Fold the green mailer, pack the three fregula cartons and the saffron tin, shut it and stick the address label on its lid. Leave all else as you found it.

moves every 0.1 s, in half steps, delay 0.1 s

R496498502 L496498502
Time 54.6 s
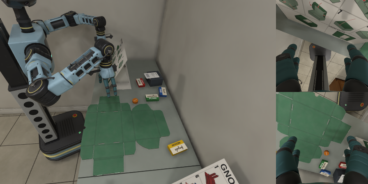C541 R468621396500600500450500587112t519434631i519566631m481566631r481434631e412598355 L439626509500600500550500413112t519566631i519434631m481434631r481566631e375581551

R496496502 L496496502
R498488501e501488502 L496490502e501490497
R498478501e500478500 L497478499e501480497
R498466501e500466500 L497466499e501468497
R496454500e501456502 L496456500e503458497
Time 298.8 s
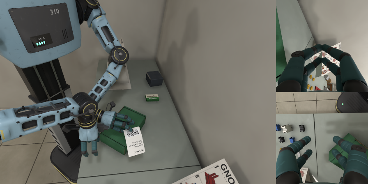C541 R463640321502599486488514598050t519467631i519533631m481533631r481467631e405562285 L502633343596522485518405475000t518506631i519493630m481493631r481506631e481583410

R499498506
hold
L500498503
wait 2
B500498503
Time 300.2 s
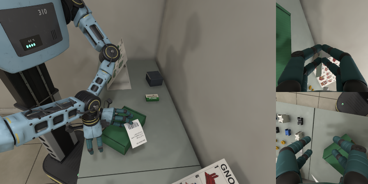C541 R467640325505599487467514593050t519467631i519533631m481533631r481467631e420562275 L500633355597522506523405480000t518506630i519493630m481493631r481506631e463583416

B492457576
B492456576
B492457575
B492459572
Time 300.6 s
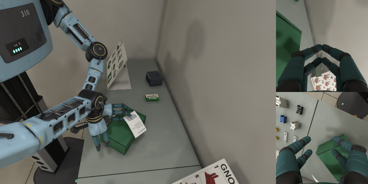C541 R471640329507599488446514583050t519467631i519533631m481533631r481467631e436562270 L496633366593522529527405486000t518506630i519493630m481493631r481506631e445583416

B493462566
B494466559
B494471551
B495476542
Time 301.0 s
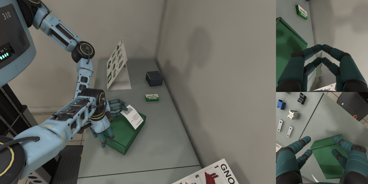C541 R473640333509599490431514571050t519467631i519533631m481533631r481467631e450562269 L491633373586522546529405491000t518506630i519493630m481493631r481506631e432583414

B496483531
B497489519
B499496508
hold
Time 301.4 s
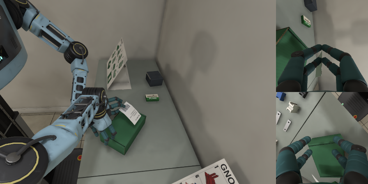C541 R473640334510599491425514565050t519467631i519533631m481533631r481467631e455562269 L488633377582522553530405494000t518506630i519493630m481493631r481506631e427583413

hold
hold
hold
hold
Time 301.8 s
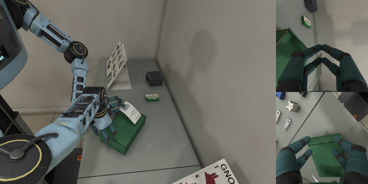C541 R474640335510599491425514565050t519467631i519533631m481533631r481467631e455562269 L488633377582522553530405494000t518506630i519493630m481493631r481506631e427583413

hold
hold
hold
L494508495
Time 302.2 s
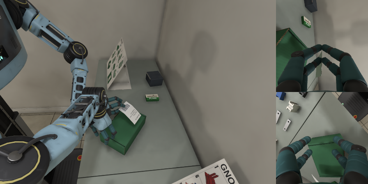C541 R474640335510599491425514565050t519467631i519533631m481533631r481467631e455562269 L488633377582522553530405494000t518506630i519493630m481493631r481506631e427583413

L489516487
L486520481t500499499
R502500502t500501500i500499500m500498500r500502500 L486522479
R529504515498494498500m500499500r500501500 L486524481
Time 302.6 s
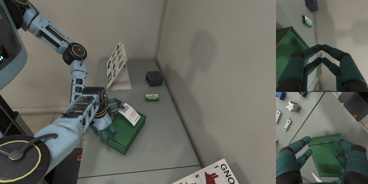C541 R474640335510599491425514565050t519467631i519533631m481533631r481467631e455562269 L487636375582522553530405494000t518506630i519493630m481493631r481506631e426585409

R557510531497488494500m500498500r500502500 L488524481
R579512541495482491500t500501500m500499500r500501500 L488524481
R586514544495480491500i500499500 L488524483
R586514544495480491500t500505499i500494499m500494499r500506499 L485524487502500504500
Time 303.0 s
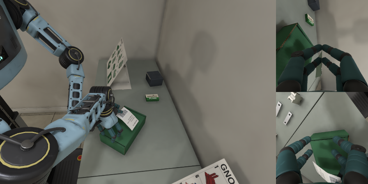C541 R484642340513599490421517559048t519468631i519532631m481531631r481468631e458563278 L485640371582522553530405493000t518507630i519493630m481493631r481506631e423587403

R586514544495482491500t500501500i500499500m500499500r500501500 L485526493505498511500
R582516550497484490500t500501500i500499500 L486528497508498517500t500498499
R577522555497486492500 L488530503512500521500
R564532564499490494500 L488530505514500525500
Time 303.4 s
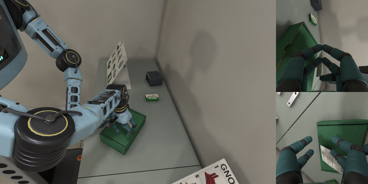C541 R499646348518598488416522550044t519470631i519530631m481529631r481470631e459564292 L483645370580525555536407490000t518507630i519493630m481493631r481506631e421589400

R550540567 L487528507514500527500
R530542549 L489518505510500521500
R512542525500498496500 Li500504499
R501542508
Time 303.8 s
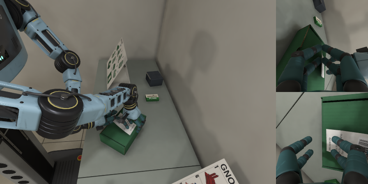C541 R508653357520597488415523547044t519470631i519530631m481530631r481470631e455568308 L481650371576532557549414483000t518506630i519493630m481493631r481506631e420589399

R498540500
R498528500
hold
Ri500503501m500503501
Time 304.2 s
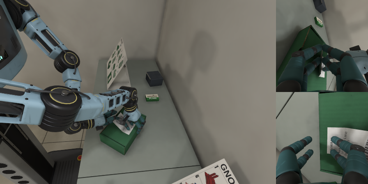C541 R508657358520597489414523546042t519470631i519528630m481528630r481470631e454570311 L481650370576532557549415483000t518507630i519494630m481492631r481506631e420589399

Ri500504502
Ri500505502m500505502
Rm500506502
Ri500506503m500507503 Lt501500500i500501499m500503498r500498499
Ri500507503 Lt500504501i500496500m500500499r500501500
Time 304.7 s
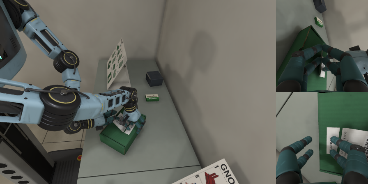C541 R508657358520597489414522546042t519470631i519528630m481527630r481470631e453570311 L481650371575532557549415483000t518507630i519494630m481492631r481506631e420589399

Rm500508503 Lt500508501i500492501m500497500r500504500
Ri500508502 Li500492501m500497500r500505501
Ri500508502m500509502 Lt500504500m500497500
Lt500504500i500495500m500494500r500506500
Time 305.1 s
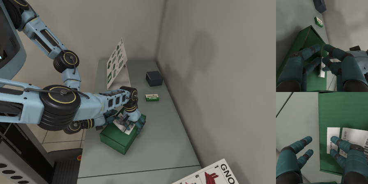C541 R508657358520597490414522546042t519470631i519528631m481528631r481470631e454570311 L480650371576532557549415483011t518514631i519487631m481489631r481510631e420589399

Ri500509502m500509502 Li500497500m500494500
Rm500510502 Lt500504500i500496500m500493500r500506500
Ri500510502 Lt500503500m500493499r500505500
Rm500511502 Lm500494499
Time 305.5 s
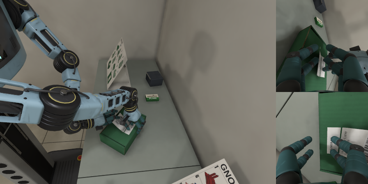C541 R508657358520597490414522546043t519470631i519529631m481528631r481470631e454570311 L480650371576532557549415483019t518517631i519483631m481483631r481515631e420589399

Ri500510502 L498500502
Ri500510502m500511502 L491500505
Ri500511502m500511502 L489498507t500499500m500501500
Rm500511502 L487498507i500501500
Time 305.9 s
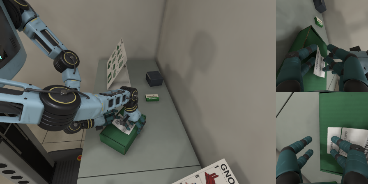C541 R508657358520598490414522546044t519470631i519530631m481529631r481470631e454570311 L480650371576532557549414483021t518519631i519481631m481478631r481518631e421589400

Rm500511501 L487498507m500503500
L487498509m500503499
L487496509m500504499
L487496507
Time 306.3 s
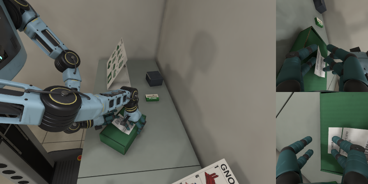C541 R508657358519598490414522546046t519470631i519532631m481532631r481470631e454570311 L479650371576532557549414483020t518518631i519482631m481479631r481518631e421589402

L489498507m500504499
Ri500507501m500507501 L489498507m500504499
Rm500506501 L489498507
Ri500505501 L487498507
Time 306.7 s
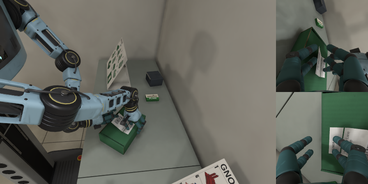C541 R508656358519598490414521546047t519470631i519533631m481534631r481470631e454570311 L478649372576532557549414483020t518518631i519482631m481481631r481518631e421589403

Ri500505502m500505501 L487498509m500503499
Ri500504502m500504502 L487498509
L491498507m500501500
Rm500504502 L496500504m500499500
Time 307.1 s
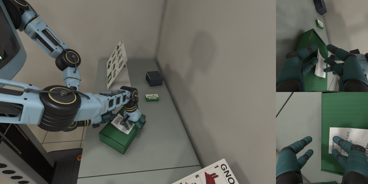C541 R508657358519598490414522546045t519470631i519531631m481532631r481470631e454570311 L475649373576532557549414483019t518518631i519482631m481484631r481518631e421590405

Ri500505501m500505501 L498500502
Rm500505501 L496500502
L495500506m500499500
L495500506
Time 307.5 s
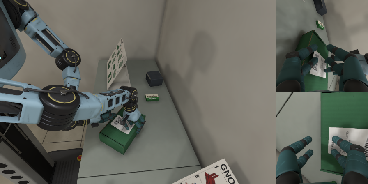C541 R507657358519598490414522546045t519470631i519531631m481532631r481470631e454570311 L474649374576532557549415483019t518518631i519482631m481483631r481518631e421590405

Rm500504501 L491498507
L487496509
L485494511
L483494510
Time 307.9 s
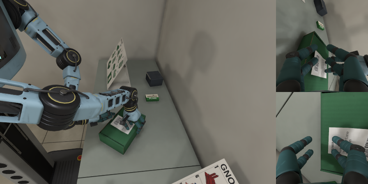C541 R507657358519598490414522546045t519470631i519531631m481532631r481470631e454570311 L472648375576532557549415483019t518518631i519482631m481482631r481518631e421590408

Rm500503501 L483494512
L483496510
L487496509
hold
